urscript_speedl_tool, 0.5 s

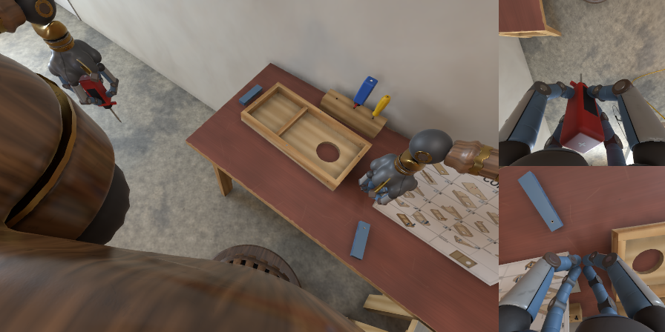R 419 758 287, 0 100 0, 12 0 99, 12, tips 0 -15 179, 15 0 178, 0 16 179, -16 0 179. L -486 587 550, -5 100 0, 6 0 -100, 35, tips 0 27 176, 27 -5 175, -6 -28 176, -27 5 176. Base. Camera 876, 0 90 45, 100 0 0

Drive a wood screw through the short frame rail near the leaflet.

speedl(in_tool([0.001, 0.000, 0.000, 0.00, 0.00, 0.00]), a=5) # right
rq_move(240) # right
set_thumb([0.000, 0.000, 0.000]) # right
set_index([0.000, 0.000, 0.000]) # right
set_middle([0.000, 0.000, 0.000]) # right
set_ring([0.000, 0.000, 0.000]) # right
speedl(in_tool([-0.001, -0.001, 0.001, 0.00, 0.00, 0.00]), a=5) # left
rq_move(229) # left
set_thumb([0.000, 0.000, 0.000]) # left
set_index([0.000, 0.000, 0.000]) # left
set_middle([0.000, 0.000, 0.000]) # left
set_ring([0.000, 0.000, 0.000]) # left
set_base([-0.001, -0.057, -0.200])
